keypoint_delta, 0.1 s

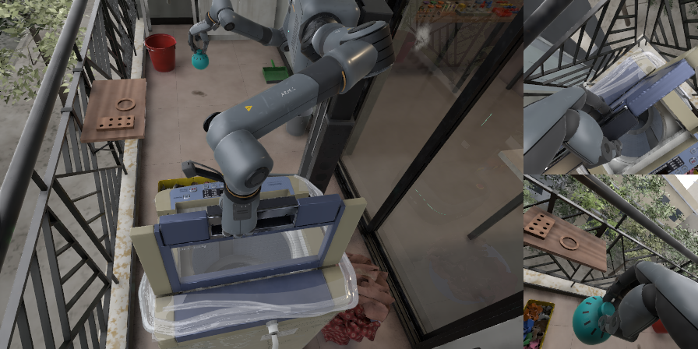R -214 727 1284, 0 100 0, -98 0 21, 17, tips 16 28 123, 25 63 125, 6 61 124, -14 43 56. L -22 575 363, -13 75 65, -14 -66 74, 24, tips 17 -31 122, 26 -72 123, 6 -69 123, -15 -73 121. Base. Camera 1770, 7 77 63, 100 -9 0

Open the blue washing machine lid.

R500500500485499504514499498t502519494i499491497m500490496r500499501 L503493483506529472501500498t503476490i498517496m500506498r500506499 B500500500
